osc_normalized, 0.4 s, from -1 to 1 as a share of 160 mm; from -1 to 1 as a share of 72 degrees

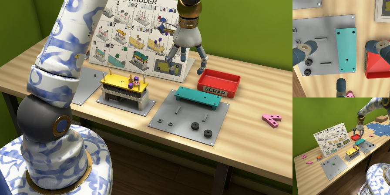R 524 -211 141, 1 1 -100, 75 -66 0, 86, tips 0 -50 147, 44 25 147, -44 25 147. Base. Camera -344 -363 694, 75 25 -62, 31 -95 -1

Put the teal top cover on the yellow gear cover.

[0.090, -0.270, -0.392, -0.008, 0.000, 0.370, -0.23, 0.000, -0.008, -0.003, 0.000, 0.000, 0.000, 0.000, 0.000, 0.000, 0.000, 0.000, 0.000]
